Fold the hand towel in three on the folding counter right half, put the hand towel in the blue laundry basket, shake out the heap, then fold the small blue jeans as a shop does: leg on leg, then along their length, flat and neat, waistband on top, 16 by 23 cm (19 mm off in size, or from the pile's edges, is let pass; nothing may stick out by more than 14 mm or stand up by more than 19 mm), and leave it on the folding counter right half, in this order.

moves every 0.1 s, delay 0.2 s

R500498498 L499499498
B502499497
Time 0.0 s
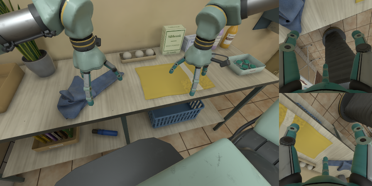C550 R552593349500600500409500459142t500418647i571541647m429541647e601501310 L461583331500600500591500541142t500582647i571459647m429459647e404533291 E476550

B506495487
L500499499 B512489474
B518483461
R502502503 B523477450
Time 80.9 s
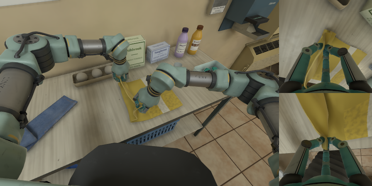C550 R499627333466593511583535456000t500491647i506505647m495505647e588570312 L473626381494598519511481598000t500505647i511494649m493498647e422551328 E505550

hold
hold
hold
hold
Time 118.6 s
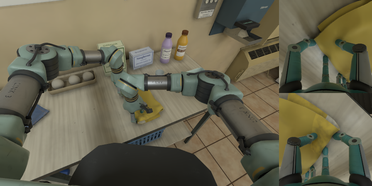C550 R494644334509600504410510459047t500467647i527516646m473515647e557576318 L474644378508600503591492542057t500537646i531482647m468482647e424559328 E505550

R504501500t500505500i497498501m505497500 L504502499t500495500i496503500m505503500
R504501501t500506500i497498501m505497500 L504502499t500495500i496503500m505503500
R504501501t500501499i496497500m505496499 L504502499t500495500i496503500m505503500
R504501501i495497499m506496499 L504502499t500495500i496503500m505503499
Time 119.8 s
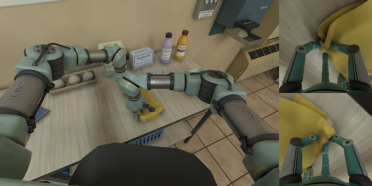C550 R497643336508600504410509458025t500473646i514509647m485509648e560576319 L477643380508600503590492542031t500525646i518489647m479487647e428559329 E505550

Ri495496500m505497500 Li495503500m506504499
Ri494496499m505497499 Li494503499m504503499
Ri494496499m506496499 Lt500502501i494504499m502502499
Ri494496499m506496499 Li493504499
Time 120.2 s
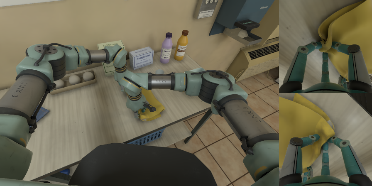C550 R497643336508600504410509458016t500473646i510506648m491505648e560575319 L478643380508600503590492542028t500525645i516491648m481488648e429560330 E505550

Ri494497499m506497499 Lt500496499i490506495m510507495
Rt500499501 Lt500485494i477513484m525515485
Rt500511497i484491489m517491489 Lt500474487i466519471m536521473
Rt500523491i471484475m529484475 Lt500472485i465520468m535520471
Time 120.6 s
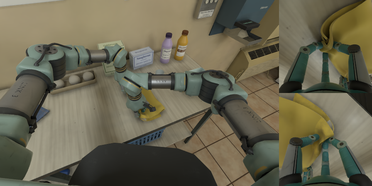C550 R497643336508600504410509458011t500472646i506503648m494503648e560575319 L478643380508600503590492542026t500525646i513493648m481489648e429560330 E505550

Rt500531484i463480462m538479461 Lt500474486i467519470m532517474
Ri464482464
Rt500524486
Rt500523487m538482463
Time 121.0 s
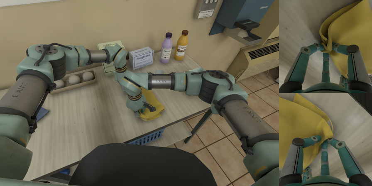C550 R497643336508600504410509458004t500480644i504499646m494500647e560575318 L478644380508600503591492542013t500520644i509495645m488495644e429560329 E505550

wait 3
R504494499 L502495498
R505487500 L504488498
R507480502 L506481499
R507477502 L507478499
R508476503501500502500 L508476500501500502500i469517472
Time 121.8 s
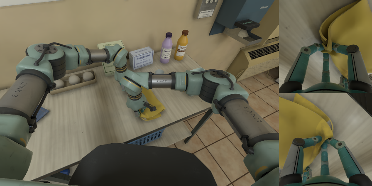C550 R498642336508600504410509458003t500481644i503499646m494499647e561575318 L479642380508600503591492542012t500520644i508496645m488496644e429559329 E505550

R510476502501500503500 L510476500501500503500
R511477502501500503500 L511476501502500503500
R512476502501500503500 L512476501501500503500
R512477502501500504500 L512476501501500504500
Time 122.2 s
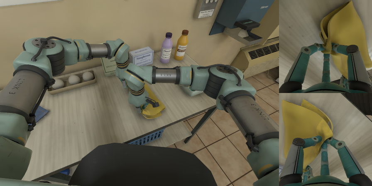C550 R500635337507600504409508458003t500481644i503499646m494499647e564570319 L481636380506600503591493541011t500519643i508496644m488497644e430554330 E505550

R512477502501500504500 L511476502501500504500
R512477502501500504500 L511476502502499504500
R512477502501500504500 L511476502502499504500
R512477502501500504500 L511477501
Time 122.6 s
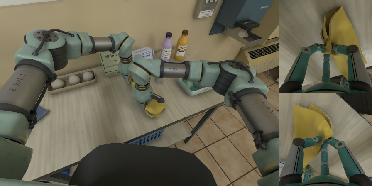C550 R503628338503600505409505459003t500481644i503499646m494499647e570566319 L484629381502600504591496541011t500519643i508496644m488497644e435549330 E505550

R512476502501500504500 L511477501501500503500
R510477501 L510477500501500503500
R509477500501500501500 L508477500502500502500
R508477499501499501500 L507476499
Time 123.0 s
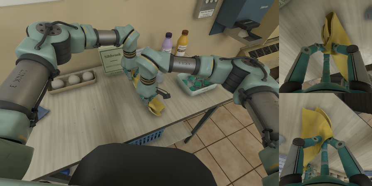C550 R507621339498600506409501459003t500481644i503499646m494499647e576563318 L488622382499600506591499542011t500519643i508496644m488497644e439544330 E505550

R507477499 L506477499502500501500
R507477499502500501500 L506477498
R507477500 L506477498
R507477500 L506477499502500501500
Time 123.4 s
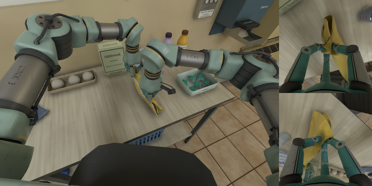C550 R510614340497600507409500458003t500481644i503499646m494499647e579559317 L490615382497600508591500542011t500519643i508496644m488497644e441540330 E505550

R507479499501500500500 L506478499
R505484499501500500500 L504484498
hold
hold
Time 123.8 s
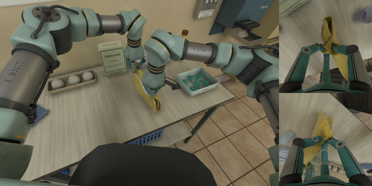C550 R512608340496600509409500458003t500481644i503499646m494499647e582554317 L492608382496599509591500542011t500519643i508496644m488497644e443535329 E505550

hold
hold
hold
hold
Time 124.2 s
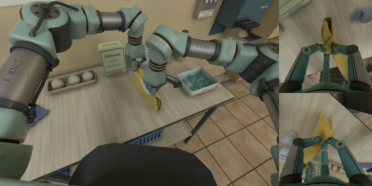C550 R513606340496599509409500458003t500481644i503499646m494499647e582553317 L493606382496599510591500542011t500519643i508496644m488497644e444534329 E505550

hold
hold
hold
hold
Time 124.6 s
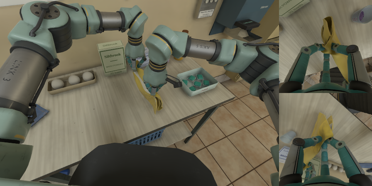C550 R513606340496599509409500458003t500481643i504499646m494499647e582553316 L493606382496599510591500542011t500519643i508496644m488497644e444534329 E505550

hold
hold
hold
hold
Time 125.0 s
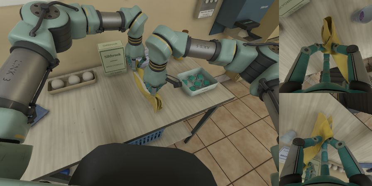C550 R513606340496599510409500458003t500481643i504499646m494499647e582553316 L492606382496599510591500542011t500519643i508496644m488497644e444534329 E505550

hold
hold
hold
R500499497500499500500 L499498497500499500500
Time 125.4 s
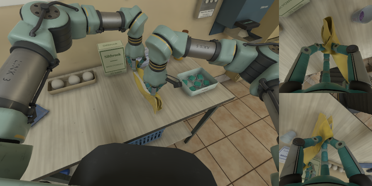C550 R513606340496599509409500458003t500481643i504499646m494499647e582553316 L492606382496599510591500542011t500519643i508496644m488497644e444534329 E505550

R503499492500494499500 L496498488500494499500
R507499486500489499500 L494498478500489498500
R510498482500485498500 L492499469500485498500
R512498479499484498500 L491498466500484498500
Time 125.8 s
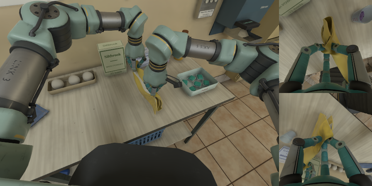C550 R513606340496599509410501457003t500481643i504499646m494499647e582553316 L492606381496599509590500543011t500519643i508496644m488497644e443534329 E505550

R512498479499484498500 L491498464499484498500
R512499479499484498500 L491498464499484498500
R511499480499485498500e511501496 L491499464499484498500
R511499480499485498500 L492499464499484498500
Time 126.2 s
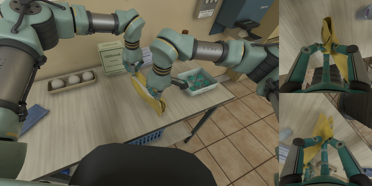C550 R516605334497600508418502443003t500481643i503499646m494499647e587551315 L490606372497600509582498557011t500519643i508497644m488497644e434532328 E505550

R510499481498485498500 L493499463498484498500m531515475
R510499481498484498500 L493499463498485499500
R510499481498484498500 L493499462498485499500
R510499482499484499500 L493499462499485499500t500477487
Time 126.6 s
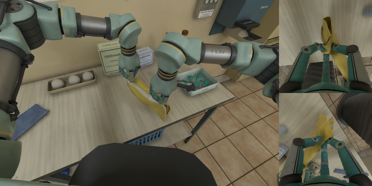C550 R520606328497600507429503430003t500481643i503499646m493499647e590551313 L487606361498600507571497571011t500519644i509497644m489496644e427531327 E505550

R509498482499485499500 L494498462499484499500
R508498482499485499500 L495498462499484499500
R508498482499485499500 L495498462499484499500
R508499483499484498500 L495499461498484499500
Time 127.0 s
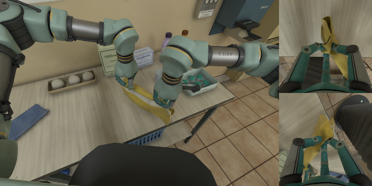C550 R523606323498600505442503418003t500481643i503499646m493499647e593550312 L485606349498600505558497581011t500519644i509498644m489496644e421531325 E505550

R507499483499484498500 L496499460498484499500
R507499483498484499500 L496499460498484499500
R506499483498484499500 L497499460499484499500
R506499484498484499500 L497499460499484499500
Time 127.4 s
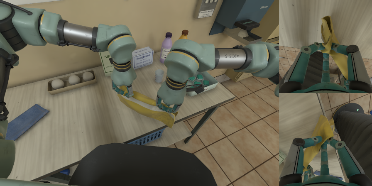C550 R525606317499600504457503410003t500481643i502499646m493499647e596549311 L484606337498600504543498590011t500519644i510498644m490496644e417531324 E505550

R505499484499484499500 L498499460498484499500
R505499484499485499500 L498499460498484499500
R504499484499485499500 L499499460498484499500
R503499485499485499500 L499499462499485499500
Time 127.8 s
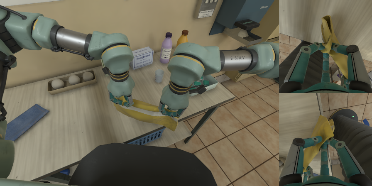C550 R527606313499600501474501404003t500481643i502499646m493498647e597548310 L483606325499600502527498596011t500519644i510498644m490496644e415533324 E505550

R502498489499489500500 L500499472499489499500
R501498493499494500500
hold
hold
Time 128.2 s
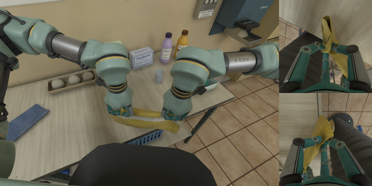C550 R528606308500600501489501401003t500481643i502499646m493498647e598547310 L482606313500600501511499599011t500519644i510498644m491496644e415535324 E505550

R500499499
hold
hold
hold
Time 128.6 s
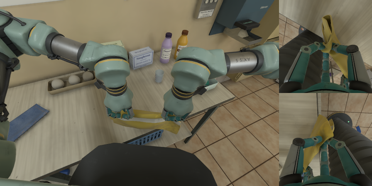C550 R529606308500600500491500400003t500481643i502499646m493498647e598547309 L483606312500600500509500600011t500519644i511498644m491496644e415535325 E505550

R500500498
hold
hold
R500499499
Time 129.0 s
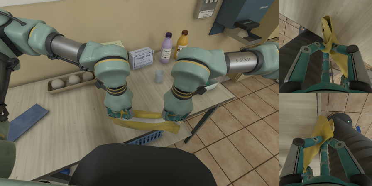C550 R529606308500600500491500400003t500481643i502499646m493498647e598547310 L483606312500600500509500600011t500519644i511498644m491496644e415535325 E505550

hold
hold
hold
B498495506
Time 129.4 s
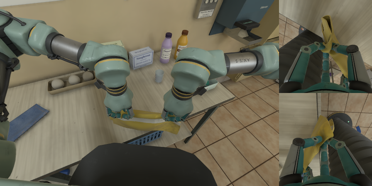C550 R529606308500600500491500400003t500481643i502499646m493498647e598547309 L483606312500600500509500600011t500519644i510498644m491496644e415535325 E505550

B493486518
B487473533
L504497495 B482462547
B478452558
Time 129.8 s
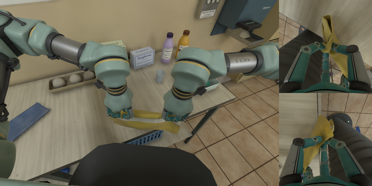C551 R529606307500600499491500400003t500481643i502499646m493498647e600547308 L483606311501600500509500600011t500519644i511498644m491496644e416535323 E505550

B475445566
B473441571
B473440573
B474442571
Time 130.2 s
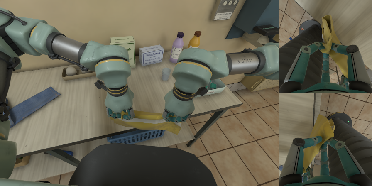C550 R529606307500600500491500400003t500481643i501499645m492498647e600547309 L483606311500600500509500600011t500519644i511499644m491496644e417535325 E505550

B476447565
Ri467483466 B479455556
B484464544
Rm541484462 B489476530
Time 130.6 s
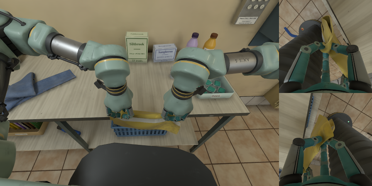C550 R528606308500600500491500400003t500481643i501499645m492498648e598547310 L482606312500600500509500600011t500519644i511499644m492496643e414535325 E505550

B494488514
hold
hold
hold
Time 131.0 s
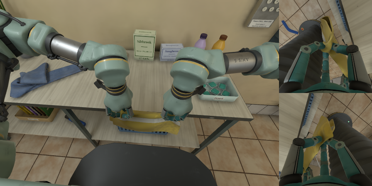C550 R528606308499600500491500400003t500481643i501499645m492498648e596547311 L482606313500600500509500600011t500519644i512499644m492496643e413535326 E505550

hold
hold
hold
hold
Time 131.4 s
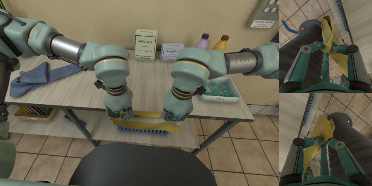C550 R529606307500600500491500400003t500481643i501499645m492498648e599547309 L483606312500600500509500600011t500519644i512499644m492496643e416535324 E505550

hold
hold
hold
hold
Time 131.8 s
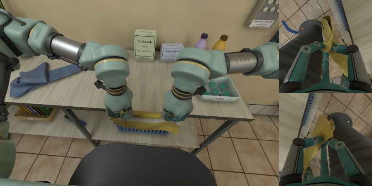C550 R529606308500600500491500400003t500481643i501499645m492498648e598547310 L483606312500600500509500600011t500519644i512499644m492496643e415535325 E505550

hold
hold
R500512499 L500512498
R499525499 L499525498
R499536498 L499536498
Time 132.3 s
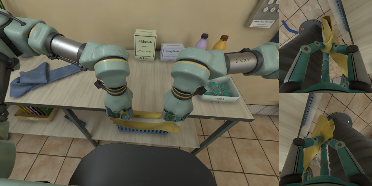C550 R529606308500600500491500400003t500481643i501499645m492498648e598547310 L483606312500600500509500600011t500519644i512499644m492496643e415535325 E505550

R498540498 L498540498
R499541498 L499540497500499500500
R499541497500499500500 L498541497
R499541497 L498540497
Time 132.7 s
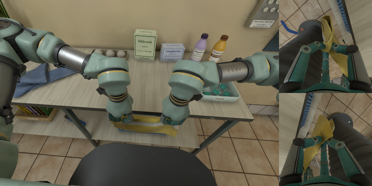C550 R528615308500600500491500400003t500481643i501499645m492498648e598553310 L482615312500600500509500600011t500519644i512499644m492496643e416542326 E505550

R498541497501499500500 L498541497
R498541498 L499541497
R499539498 L499539497
R499527498 L499528497
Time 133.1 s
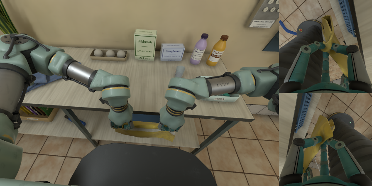C550 R528629307500600499492499400003t500481643i501499645m492498648e597563309 L482629311500600500509500600011t500519644i512499644m492496643e416552327 E505550

R500515498 L499515498501499500500
hold
hold
hold
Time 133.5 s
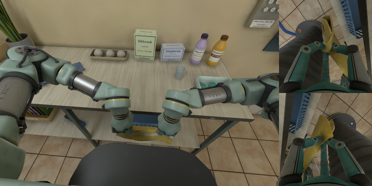C550 R528639307500600500492500400003t500481643i501499645m492498648e597570308 L482639310500600500508500600011t500519644i512499644m492496643e417560326 E505550

hold
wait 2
R501497503502500506500 L500497503501500494500
R501495507505500511500 L500495506503500488500
R502494509507500516500 L499494509504500483500
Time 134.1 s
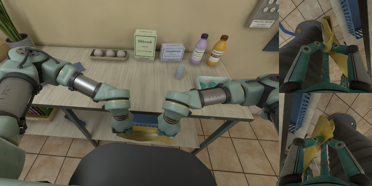C550 R528640307500600500492500400003t500481643i501499645m492498648e597570308 L482640311500600500508500600011t500519644i512499644m492496643e417560326 E505550

R502494510507499518500 L499493510505500481500e457506480
R502494510508500518500 L499494511505500481500t500476487e455510477
R502494510507500517500 L499494511504499481500e459509476
R502495508506500513500 L500495508503499486500e470510481
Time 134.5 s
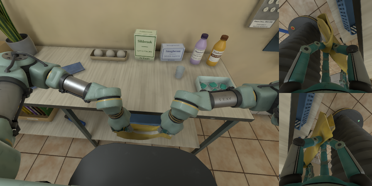C550 R528638310486599506491505400003t500481643i501499645m492498648e605572302 L482638313515599504508495600011t500520644i511499644m492497643e407562322 E505550

R501497504 Lm529515475e483505489
L500498501t500476486
hold
Li465515472m529515474
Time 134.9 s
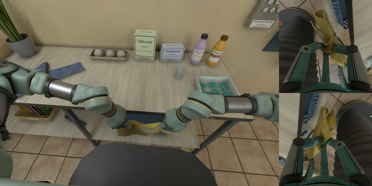C550 R528637313471595512490510401003t500481643i501499645m492498648e614576294 L482637317531595507506490599011t500520644i511499644m491497644e396564316 E505550

hold
hold
hold
R500500499 L500500498
